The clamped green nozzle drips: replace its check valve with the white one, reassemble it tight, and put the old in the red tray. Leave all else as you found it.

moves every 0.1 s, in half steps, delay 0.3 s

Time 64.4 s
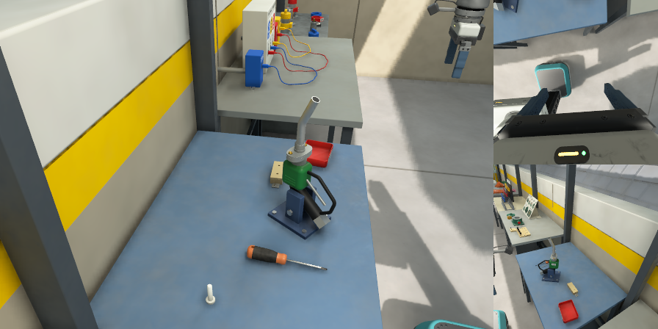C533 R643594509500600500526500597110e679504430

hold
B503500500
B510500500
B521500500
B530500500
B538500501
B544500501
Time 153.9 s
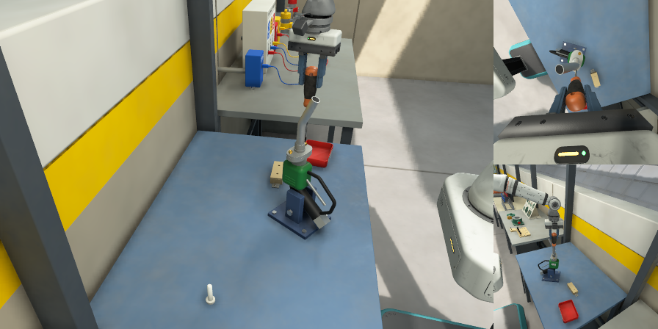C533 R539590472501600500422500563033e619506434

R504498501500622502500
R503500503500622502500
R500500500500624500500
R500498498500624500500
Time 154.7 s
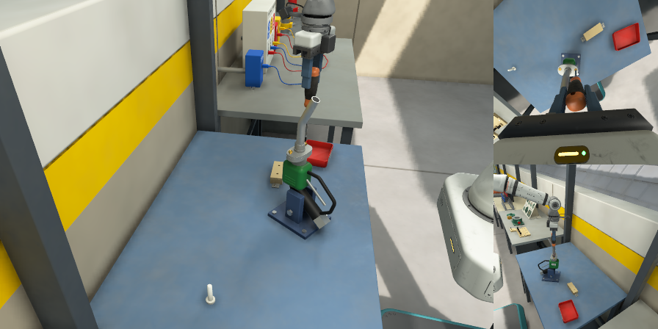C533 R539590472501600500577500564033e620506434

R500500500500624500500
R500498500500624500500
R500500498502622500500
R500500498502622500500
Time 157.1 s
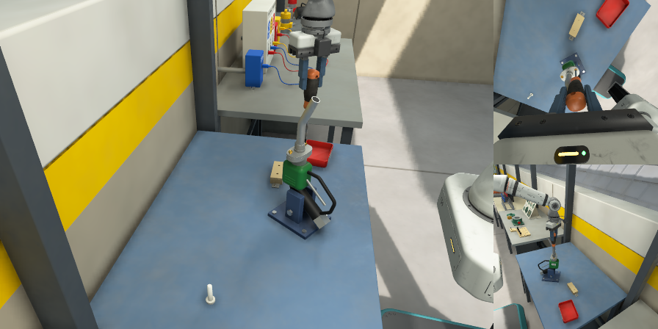C533 R539592472501600500582499557033e619506434

R500506502500378500500
R500506498502380500500
R500506498502380500500
R500506500500380500500
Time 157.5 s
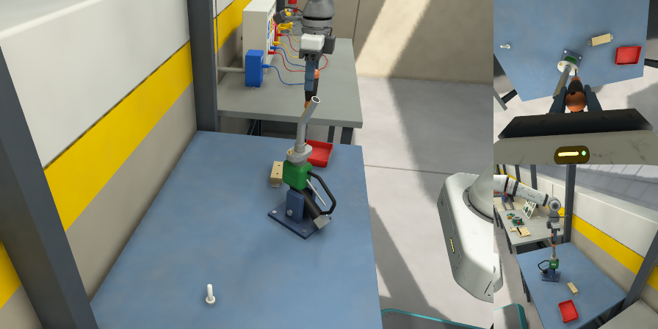C533 R539592472501600499512501599033e619506435

R500506500500380500500
R500506502500378500500
R500506500500378500500
R498506500500380498500
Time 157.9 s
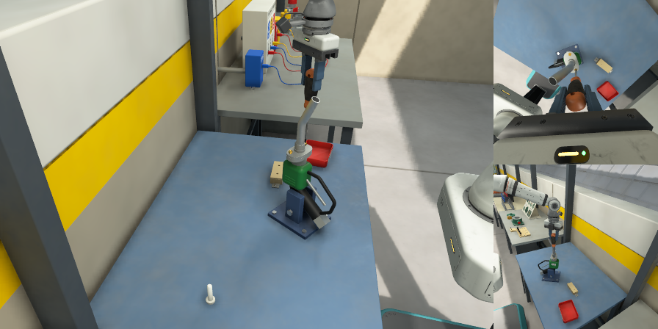C533 R539592472500600500434500575033e619506434

R498506500500388498500
R500506500500426500500
hold
R500506500500492500500
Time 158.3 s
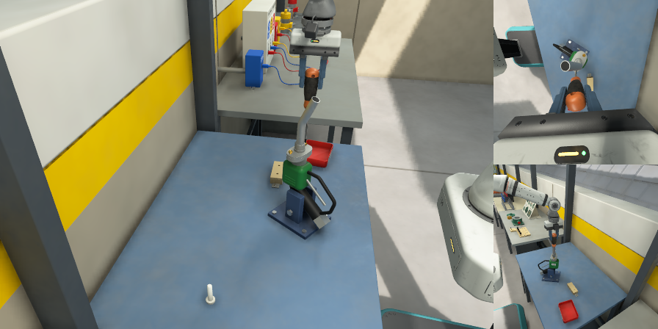C533 R539592472501600500400501500033e619506434

hold
hold
R502500500500500502504
R502494500
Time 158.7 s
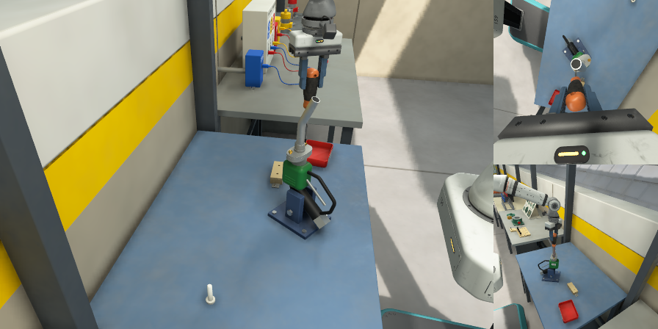C533 R539592472501600500403501477033e619506434

R502488500
R501482502
R506478518
R514476528500504500500
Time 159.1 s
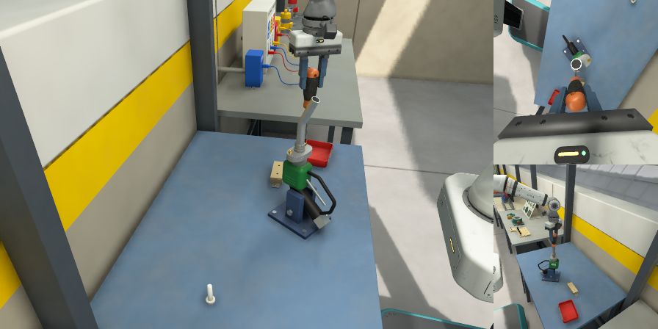C533 R539591472500600500403500477033e620506434

R535486498506522501500
R554496453514540501500
R565506416520550501500
R558512409519554498500
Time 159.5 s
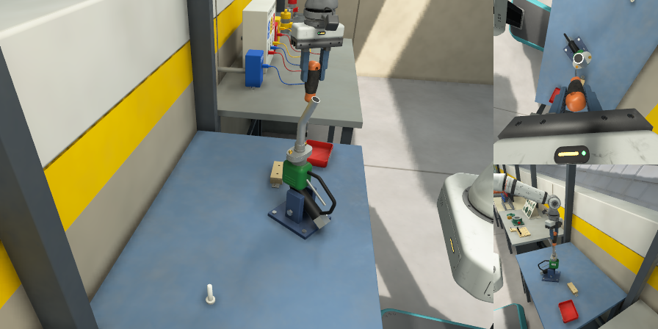C533 R541587476500600500402500480033e624505433

R551520405519558496500
R541526403520562494500
R527536402520564492500
R504548404519568488500
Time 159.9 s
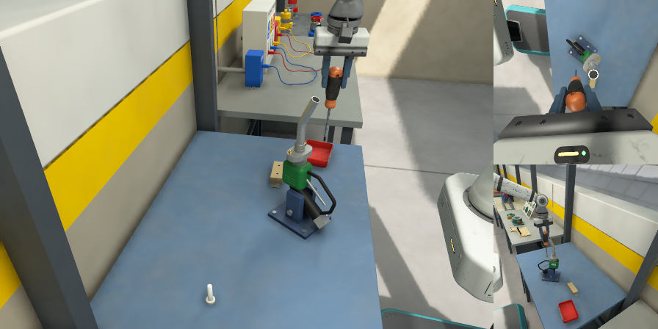C533 R553589459502599514401500516033e638502424

R481562413518568486500
R464570424516566485500
R449574437514562485500
R440576451510558484500
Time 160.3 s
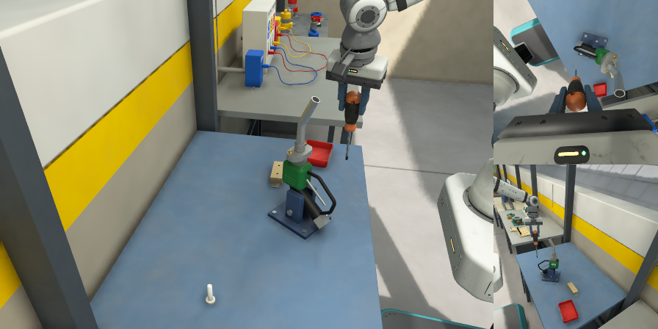C533 R558597439518595525419500559033e629503422

R433580460508556483500
R434582464508554483500
R435584470506554483500
R438586477504556482500
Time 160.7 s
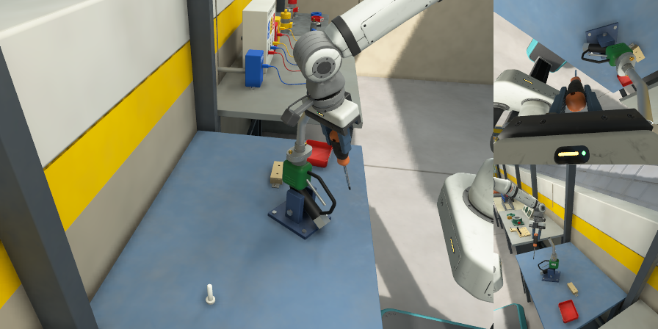C533 R547612427539589521451500587033e600513419

R437592487501558480500
R442594486501556480500
R453590491498550483500
R466582496499542487500
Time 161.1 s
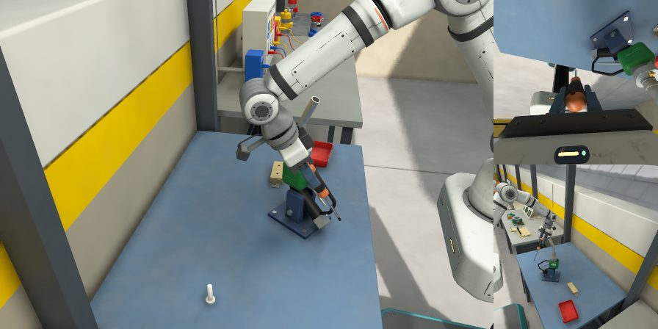C533 R534630421557582506489500599033e574532421

R482576500497526493500
R489572502499512498500
R487564501
R476558507
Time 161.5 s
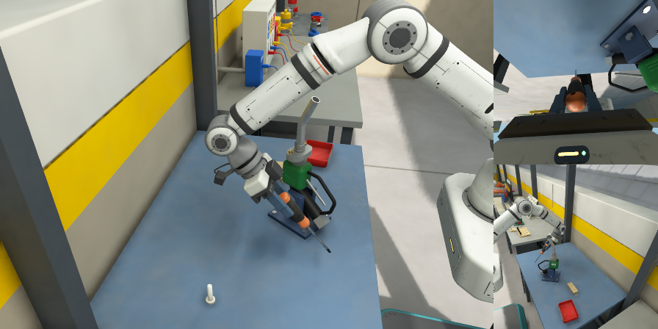C533 R525648420565575485523500597033e560550426

R467558511500500500500
R462560512
R465560508
R470560507
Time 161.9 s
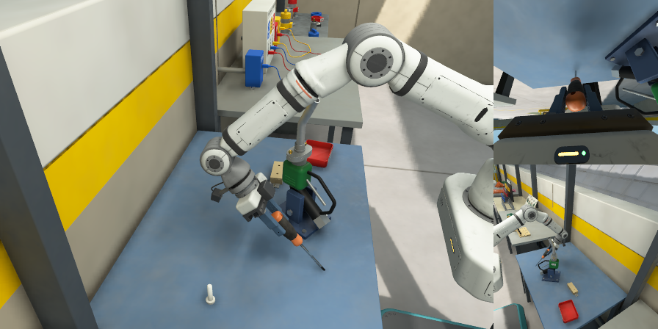C533 R521661421565574483525500597034e554562427

R476564507
R478566507500500500504
R485558505
R489546502
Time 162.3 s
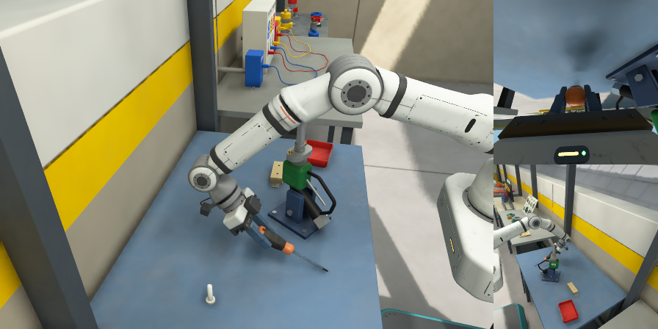C533 R514674423565574483525500597032e549577428

R496524501
hold
R500500500
hold
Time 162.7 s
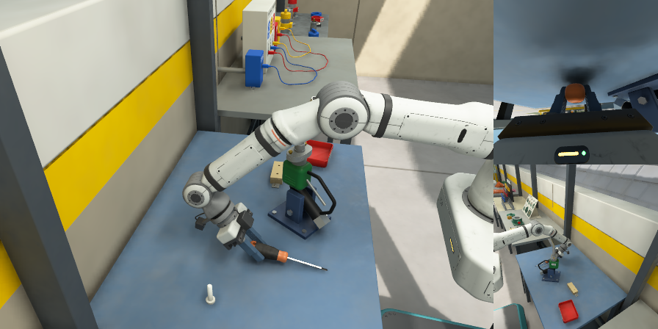C533 R511685423566573483525500597032e547587429

hold
hold
R502500500500500502516
hold
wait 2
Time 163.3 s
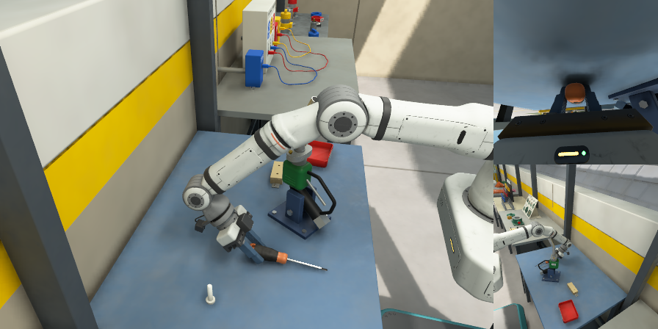C533 R511686423565574483525500597032e547587429

hold
hold
hold
hold
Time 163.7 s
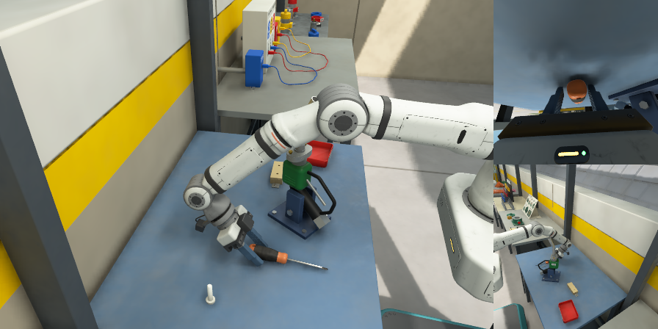C533 R511686424565574483525500597048e547586429

R496474501
R491448504
R489420512503504505500
R493408521504508509500
R499398531505510515500
